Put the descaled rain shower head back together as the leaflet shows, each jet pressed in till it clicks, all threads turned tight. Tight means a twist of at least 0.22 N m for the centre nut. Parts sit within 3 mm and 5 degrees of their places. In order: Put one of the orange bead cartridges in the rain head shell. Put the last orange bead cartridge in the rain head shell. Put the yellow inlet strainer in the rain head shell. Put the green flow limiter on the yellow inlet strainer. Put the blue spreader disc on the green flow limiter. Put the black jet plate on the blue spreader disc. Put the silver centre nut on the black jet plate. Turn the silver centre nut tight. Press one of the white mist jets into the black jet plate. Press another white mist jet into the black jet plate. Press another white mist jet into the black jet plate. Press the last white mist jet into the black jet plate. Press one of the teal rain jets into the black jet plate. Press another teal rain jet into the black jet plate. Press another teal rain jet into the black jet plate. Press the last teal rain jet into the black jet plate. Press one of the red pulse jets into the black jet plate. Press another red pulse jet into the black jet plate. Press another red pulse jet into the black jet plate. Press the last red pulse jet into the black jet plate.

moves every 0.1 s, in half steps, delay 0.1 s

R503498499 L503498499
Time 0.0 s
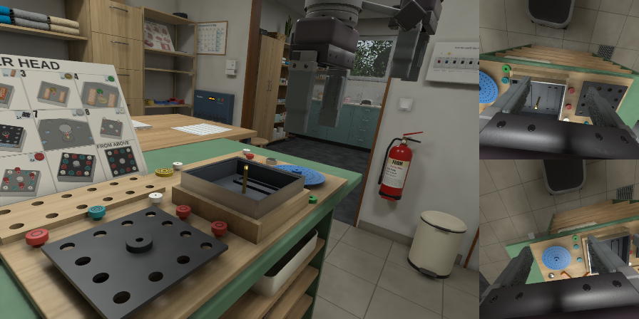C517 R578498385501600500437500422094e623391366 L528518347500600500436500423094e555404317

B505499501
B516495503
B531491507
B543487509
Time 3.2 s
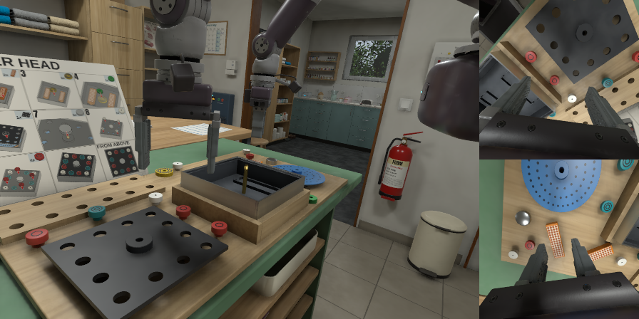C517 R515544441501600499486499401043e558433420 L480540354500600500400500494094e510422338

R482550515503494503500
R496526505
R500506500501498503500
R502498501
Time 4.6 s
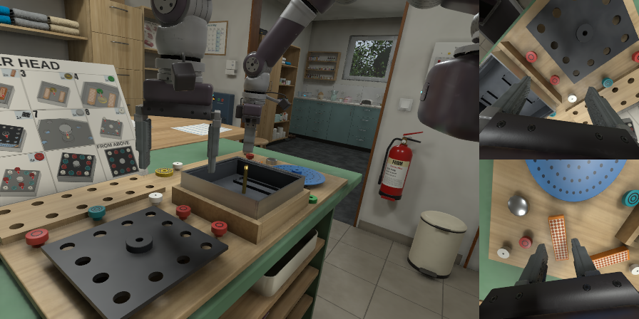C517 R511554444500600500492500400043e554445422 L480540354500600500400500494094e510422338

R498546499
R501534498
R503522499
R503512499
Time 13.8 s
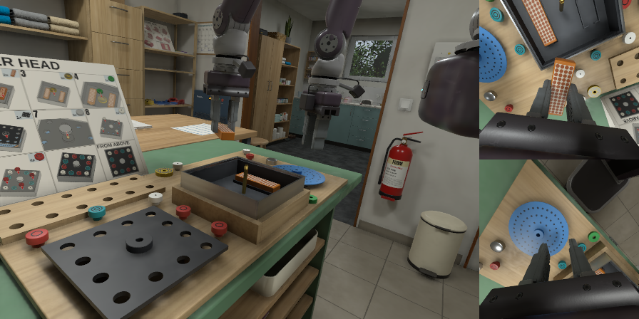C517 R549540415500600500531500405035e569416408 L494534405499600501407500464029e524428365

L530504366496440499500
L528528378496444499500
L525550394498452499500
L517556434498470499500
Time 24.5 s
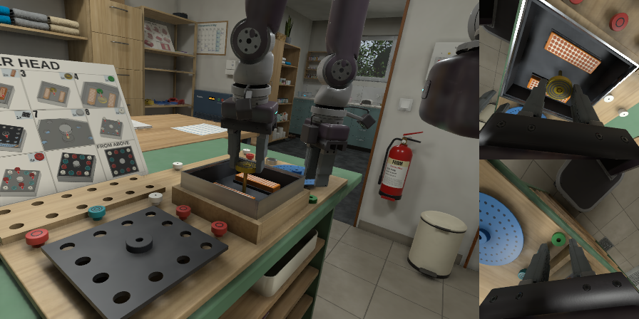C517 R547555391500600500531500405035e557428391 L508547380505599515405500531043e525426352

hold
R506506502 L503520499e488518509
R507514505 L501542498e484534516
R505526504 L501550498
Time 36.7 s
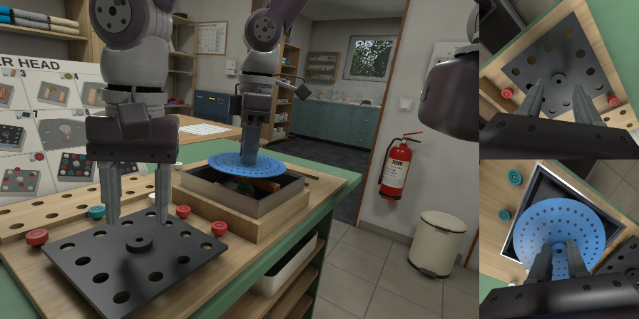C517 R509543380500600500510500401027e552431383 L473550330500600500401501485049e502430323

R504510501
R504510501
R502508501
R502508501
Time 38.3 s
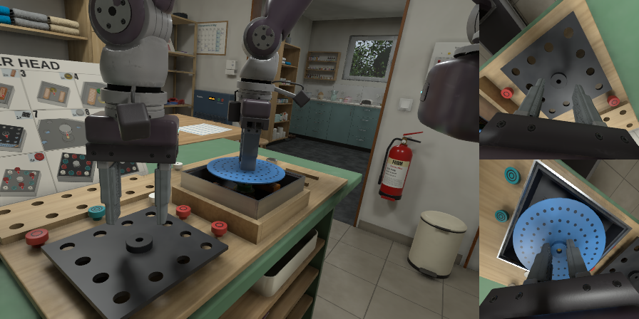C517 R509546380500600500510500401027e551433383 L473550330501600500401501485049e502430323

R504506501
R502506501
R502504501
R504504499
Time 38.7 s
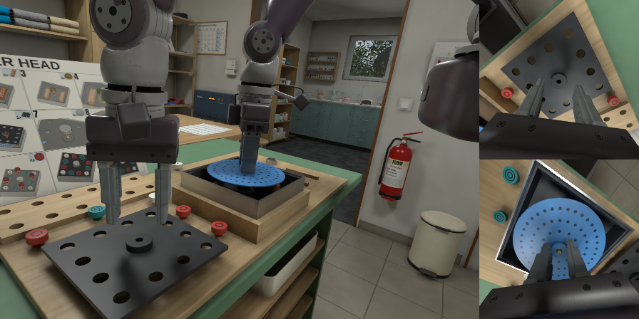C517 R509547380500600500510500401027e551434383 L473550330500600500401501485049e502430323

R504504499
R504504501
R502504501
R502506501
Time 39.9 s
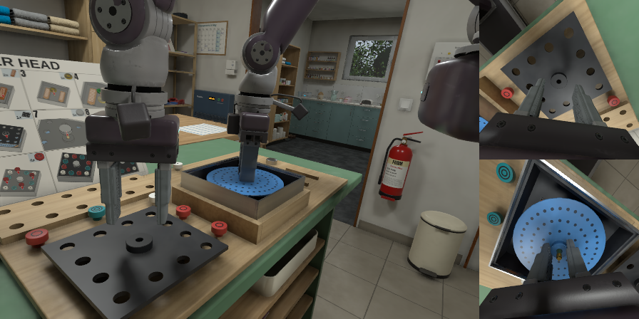C517 R509552380500600500510500401027e550438383 L473550330500600500401501485049e502430323

R504504501
R504504501
R504504499
R503504499
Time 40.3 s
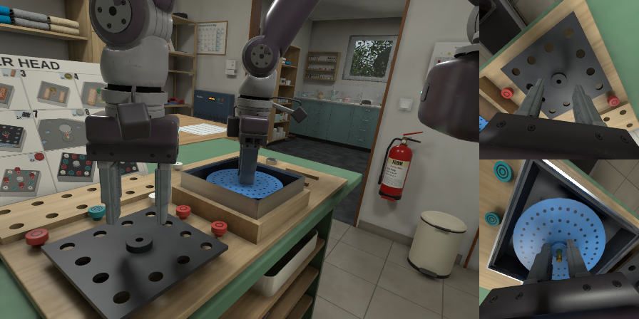C517 R509553380500600500510500401027e549439383 L473550330500600500401501485049e502430323

R502506501
R504506501
hold
hold
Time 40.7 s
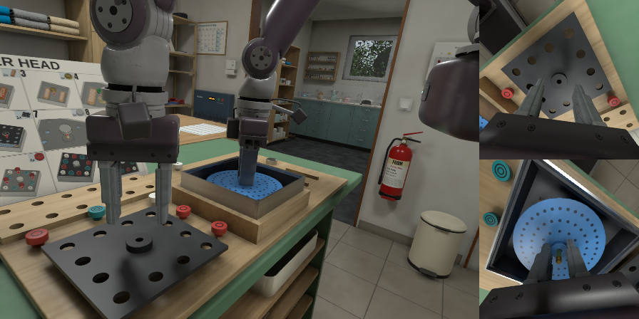C517 R509554380500600500510500401027e549440383 L473550329500600500401500485049e502430323

R504504501
hold
R506504502
R504504499
hold
R503504499
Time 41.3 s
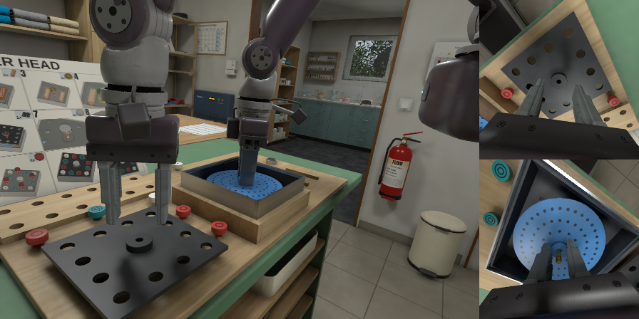C517 R509554380500600500510500401027e549439383 L473550330500600500401501485049e502430323

R502504501
R501504503
hold
hold
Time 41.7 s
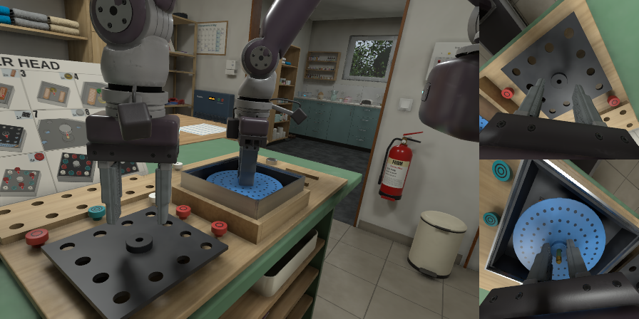C517 R509554380500600500510500401027e549440383 L473550329500600501401500485049e502430323

R503504503
R504504506
R505504504
R506504500
R508504501
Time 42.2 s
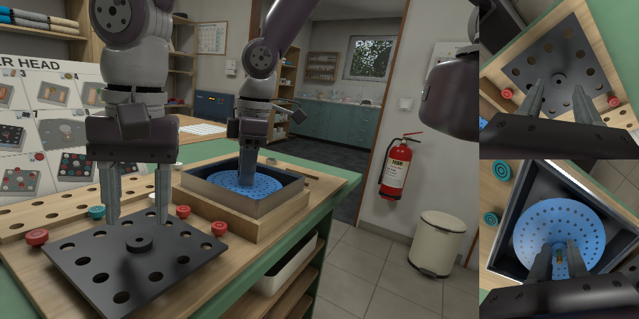C517 R509554380500600500510500401027e549439383 L473550329500600501401501485049e502430323

hold
R510506497
R508504494
R506504496
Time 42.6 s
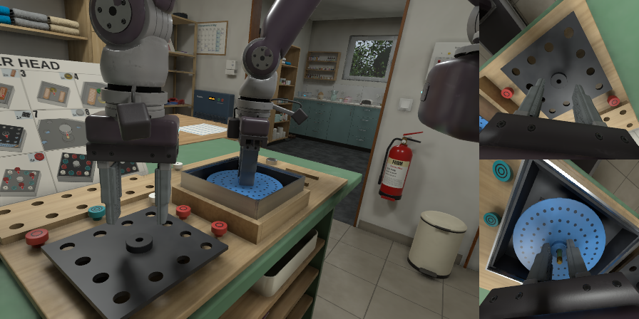C517 R509554380500600500510500401027e549439383 L473550330500600500401501485049e502430323

R504506495
hold
R502504494
R499504496
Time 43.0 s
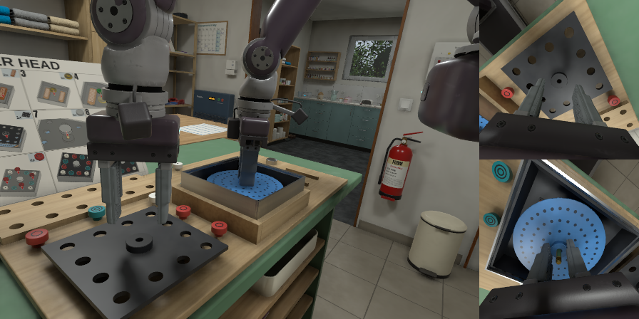C517 R509554380500600501510501401027e549439382 L473550330500600500401500485049e502430323

R499504496
R496504499
hold
R496504501
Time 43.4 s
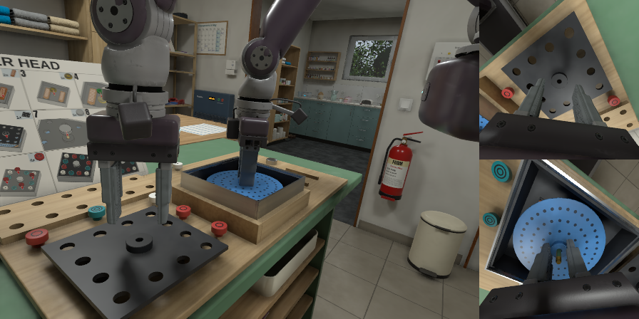C517 R509554379500600501510501401027e549440382 L473550330500600500401500485049e502430323

R495504502
R492502504
R494502506
R493502508
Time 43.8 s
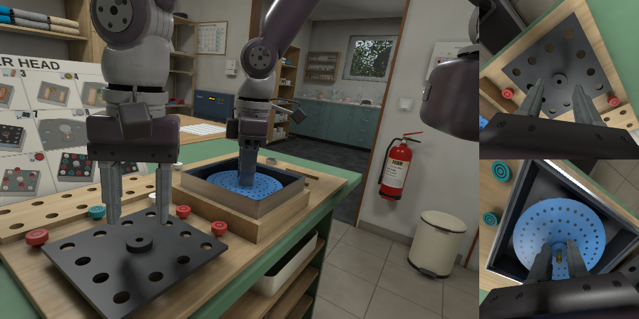C517 R509554380501600500510500401027e549440383 L473550329500600500401500485049e502430323

R497502508
hold
R501502504
R503504503
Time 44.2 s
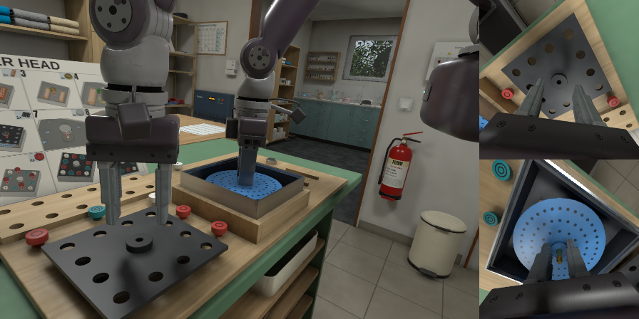C517 R508554380501600500510500401027e549440383 L473550329500600501401500485049e502430323

R504504501
R504504499
R507504498
R508504496
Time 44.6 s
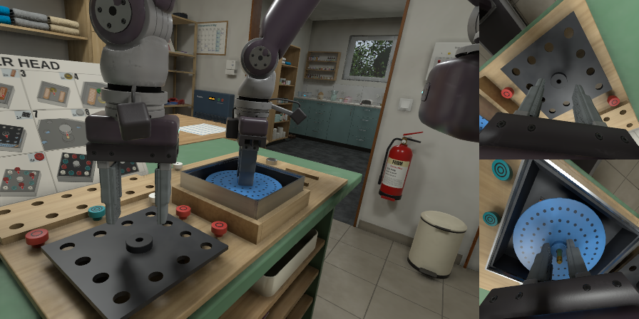C517 R508554380500600500510500401027e549440383 L473550330500600500401501485049e502430324

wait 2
R506504500
R508504501
R510504501
R511506500
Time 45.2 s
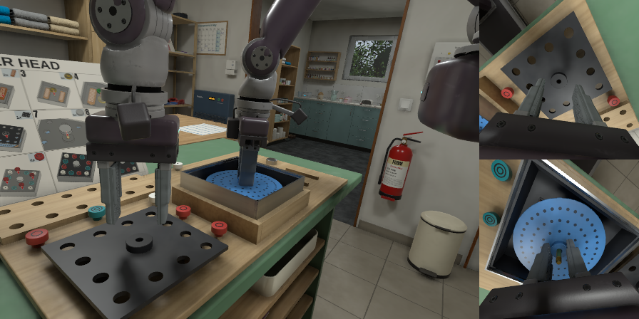C517 R508554380500600500510500401027e549439383 L473550330500600500401501485049e502430323

hold
R515506499
R516506497
R514504496
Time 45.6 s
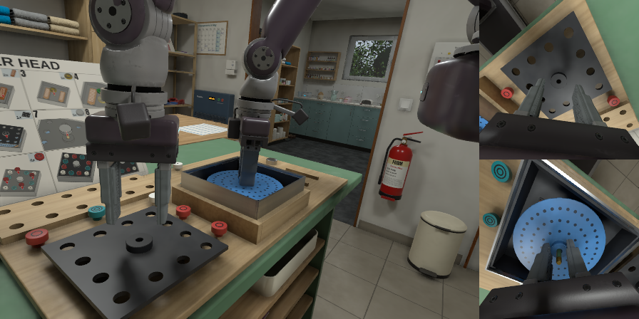C517 R509554380499600500510500401027e549439382 L473550330501600500401501485049e502429323

R513506494
R504498499500500500500
hold
hold
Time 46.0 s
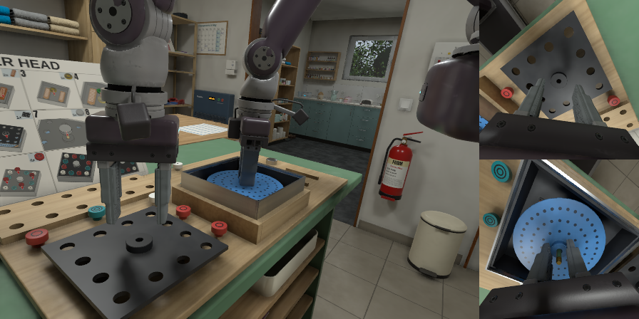C517 R509554380499600500510501401027e550439382 L473550330500600500401501485049e502429323

hold
R504498499
L504504501
L503526503
L503542503
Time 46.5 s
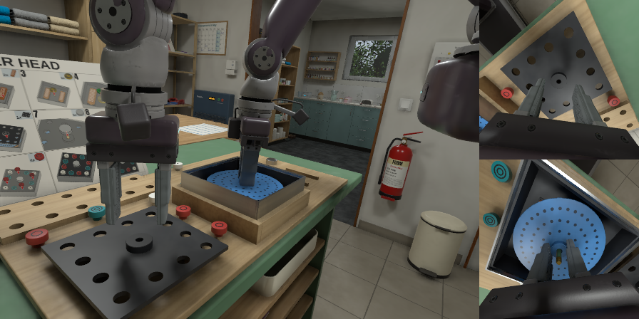C517 R509554380499600501510501401027e550439382 L473550330501600500401501485049e502430323

L503540503
L502528501
L502516501
L504508499
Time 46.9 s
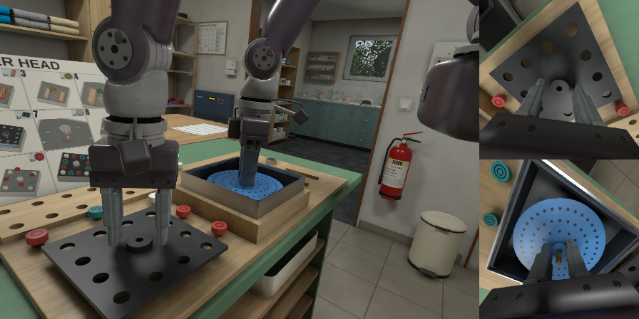C517 R509554380499600501510501401027e550439382 L473559330501600500401501485049e499437324

hold
R504498499500500500510 L503498499500502500472
R504498499500500500506
L502498501
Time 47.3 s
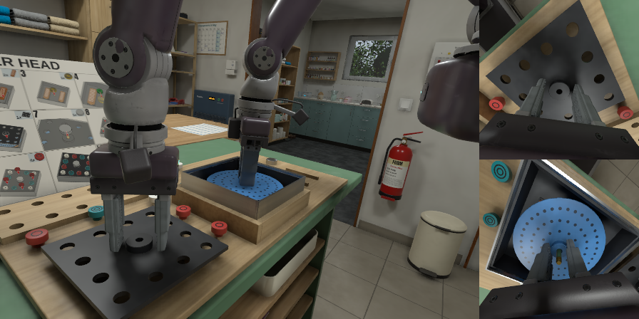C517 R509554380499600501510501401027e550439382 L473560330501600500401501485046e498438324

hold
R501490503
R502466501
R502436501 L503490503
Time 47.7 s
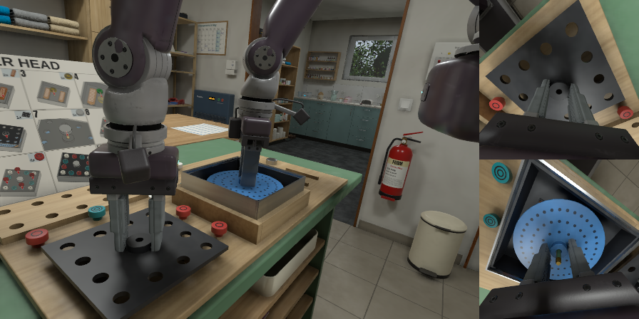C517 R509554379499600501510501401033e550438382 L473560330501600500401501486033e498438325

R504406506500498500500 L508464507
R511400523500494500514 L515436522
R523438566501480498500 L531418551
R532482602501468498500 L544418579
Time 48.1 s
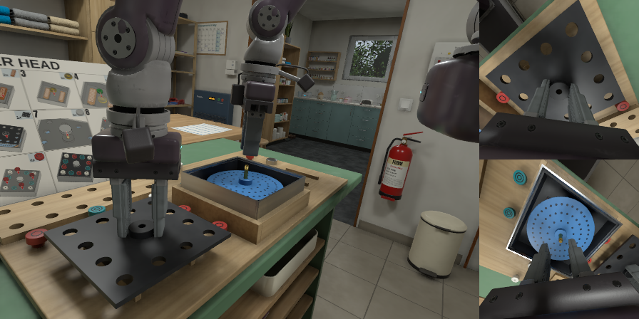C517 R509539380498600500511501401033e556425384 L473556331501600500401501486033e501432326

R534514620501464498500 L554434600
R534528620501464498500 L559450610
R535532618503464499500 L562464613
R537530617503464499500 L562472613
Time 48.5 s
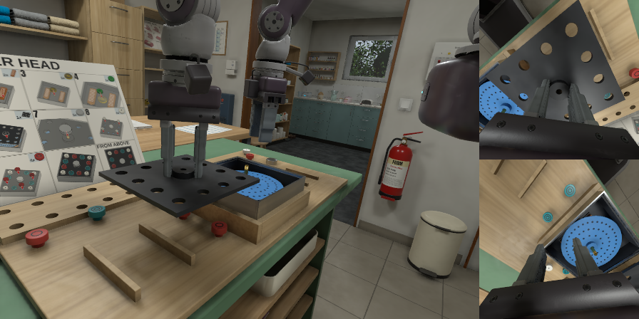C517 R516537404499600499536500407047e558424398 L485540351500600500401500486033e513420337

R537530617503464499500 L564478614
R535530616503464499500 L564480614
R535530618502464501500 L563484611
R535530618502464501500 L556494600
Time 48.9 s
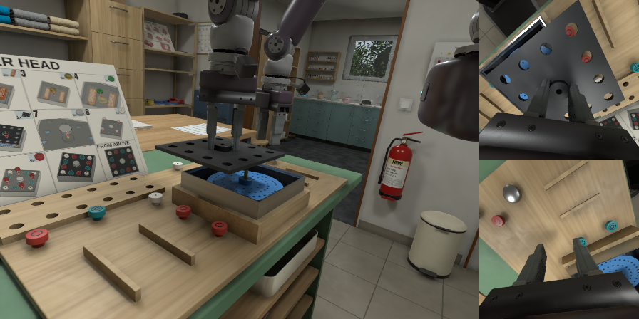C517 R523543429500600499560499420047e560428414 L498535375500600500401500486033e524418350

R533532611503466499500 L539510569
R529534597503470499500 L523522538
R521536567503478499500 L510524514
R511530534502488501500 L504516501
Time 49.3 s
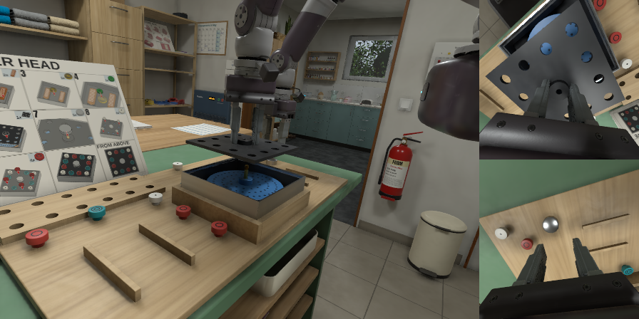C517 R530550453500600499578499437047e564437429 L506537391500600500401500486033e529421359

R505516510 L501506496
L501500496
hold
hold
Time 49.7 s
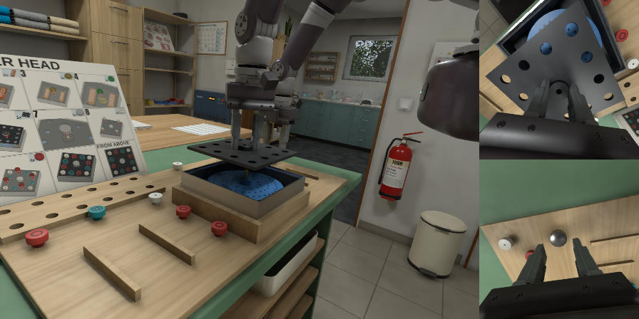C517 R531555457500600499581499441047e564441432 L507539391501600500401501486033e529423360

hold
hold
R499498497
L501498496
hold
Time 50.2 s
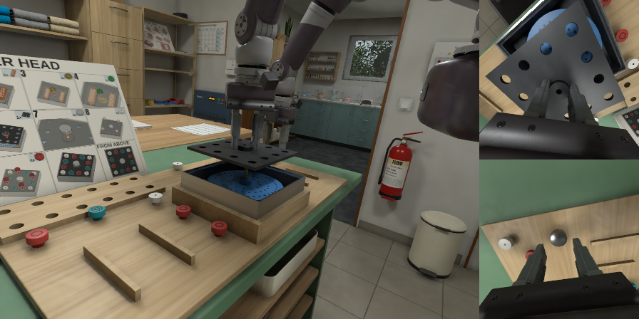C517 R531555457500600499581499441047e564441432 L507539391501600500401501486033e529423361

hold
L504498476
L508498454
L509500444
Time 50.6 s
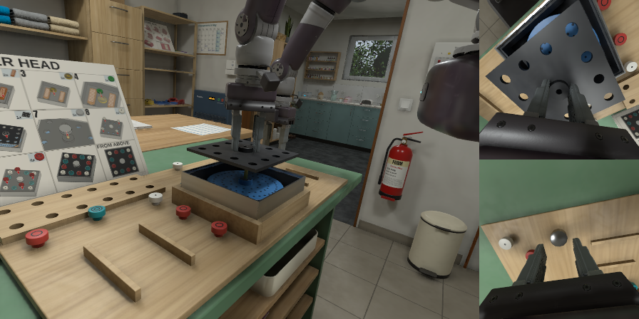C517 R531555457500600499581499441047e564441432 L507540388501600500401501486033e528423360

R501498496 L510502448
L507506468
L504510489
L501508498
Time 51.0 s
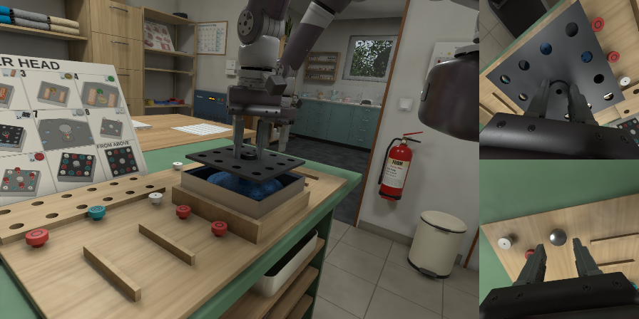C517 R531555457500600499581499441047e564441432 L508540380501600501401501486033e528421356

hold
hold
hold
hold
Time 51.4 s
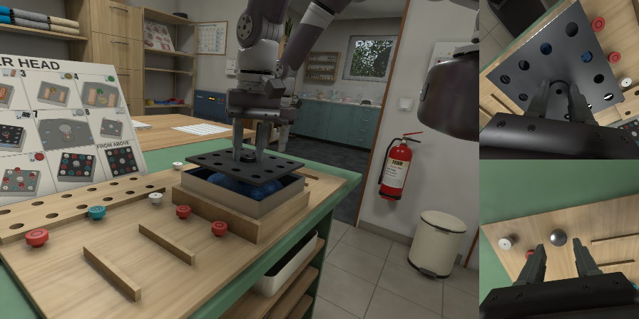C517 R531555457500600499581499441047e564441432 L508542380501600500401501486033e527422356

hold
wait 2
L503500499
L503504499
L501508498
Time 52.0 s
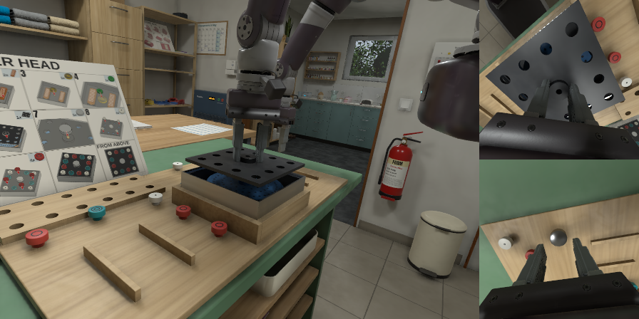C517 R531555457500600499581499441047e564441432 L508542380501600500401501486033e527422356

L501510498
L501508498
L503508499
L503508499
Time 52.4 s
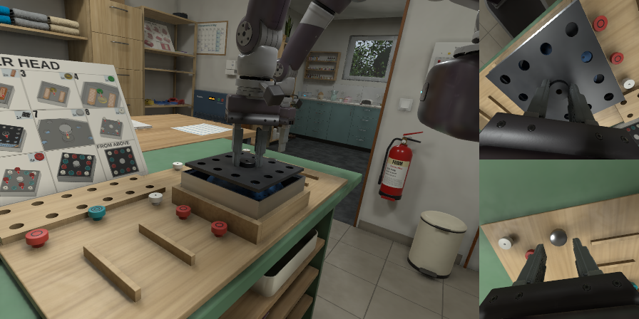C517 R531555457500600499581499441047e564441432 L508544380501600500401501486033e526423357

L503508499
L501508496
L501510496
L501508498
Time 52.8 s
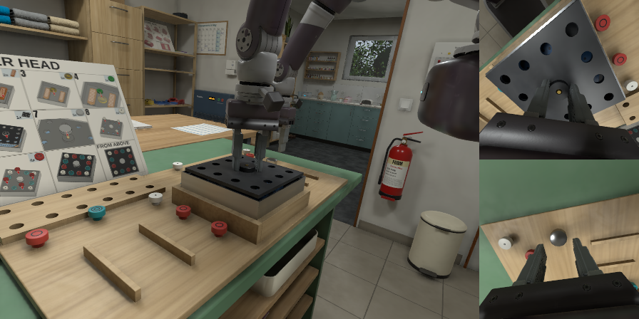C517 R531555457500600499581499441047e564441432 L508547380501600500401501486033e526425358

L501508498
L501506498
hold
hold
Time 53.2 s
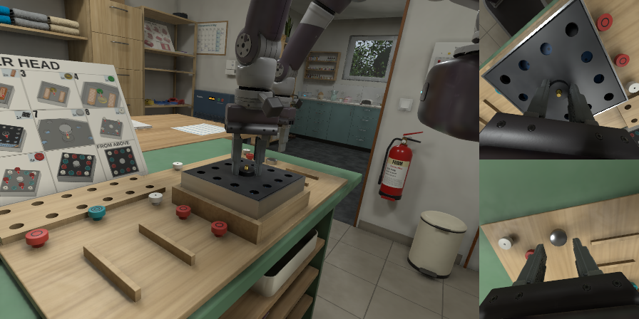C517 R531555457500600499581499441047e564441432 L508549380501600500401501486033e525427359

R500522500503476499500
R501544503503454499500
R502548501500466500500
R503538499
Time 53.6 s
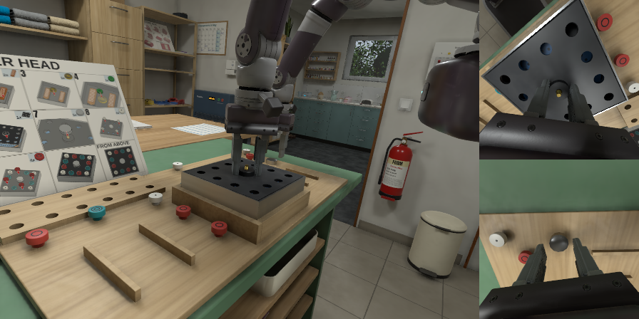C517 R531560457501600500589499455047e563445433 L508549380501600500401501486033e525427359

R501524498
R501510498
hold
R501498498500498500475 L503500499501500498510
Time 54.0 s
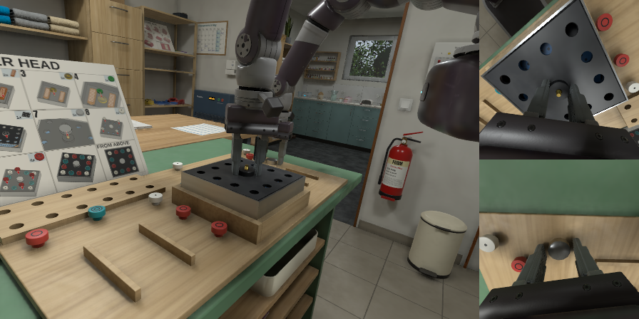C517 R531566457501600500592499460047e562450434 L508549380501600500401501486033e525427359

R501498498 L503500499501500498506
hold
hold
R501494498 L501494498
R499474491502496501500 L501466498
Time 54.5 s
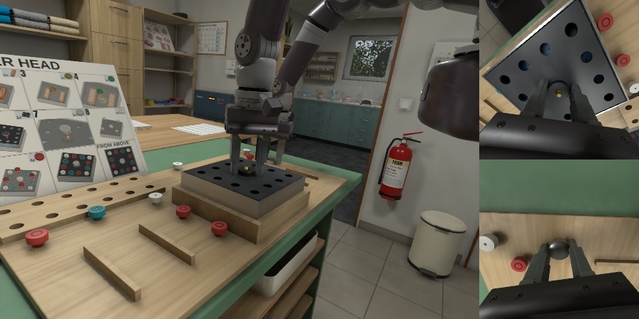C517 R531566457501600499592499461035e562450434 L508549380501600500401501486039e525427359

R495448477502488501500 L499438491500498500500
R488432445500466500500 L482436454499492502500
R479430414498446499500 L464452411500484500500
R473442395500434500500 L451476385500478500500
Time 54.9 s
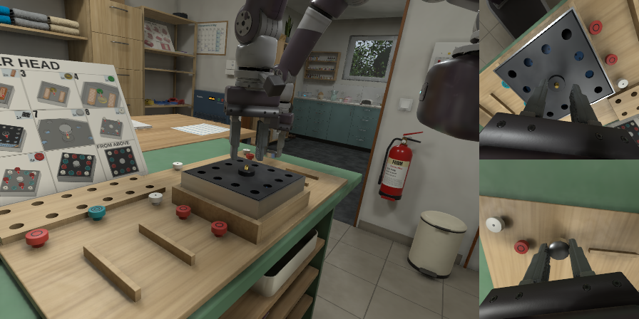C517 R529557452500600500596500472035e562441429 L507539376501600500401501483039e527419353

R469456385500428500500 L445500374500476500500
R467468382499426497500 L445512373499476502500
R468474381499424497500 L445512373497476501500
R470478381498422499500 L449512374497476501500
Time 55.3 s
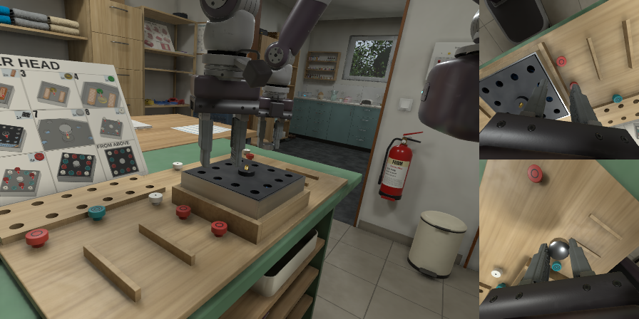C517 R523547429500600501597499523035e559431414 L495538351501600502406502467039e519416337

R470478381497422501500 L455510382497478501500
R471478379497422501500 L464508409497482501500
R471480379500422500500 L476504436497488501500
R472482386500426500500 L490502469
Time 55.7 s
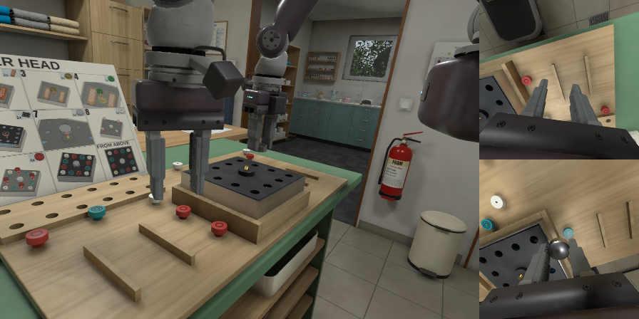C517 R515542404500600501569499572035e556428398 L484540328501600502412502453039e511418322

R473484395498432499500 L497500490497498501500
R481494423498448499500
R488504449498466499500
R496512475497484501500
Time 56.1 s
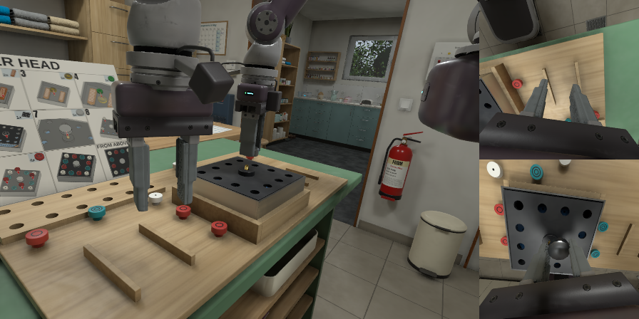C517 R509540383501600501528499596035e554429384 L482540324501600501413501450039e510419319

R501514492
R502510501
hold
hold
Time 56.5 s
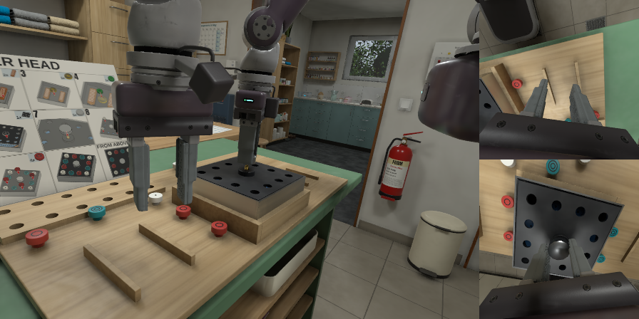C517 R508543380500600500521500598035e553431383 L482541324501600501413501450039e510419319

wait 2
L504498501
R506498502
L506496502
hold
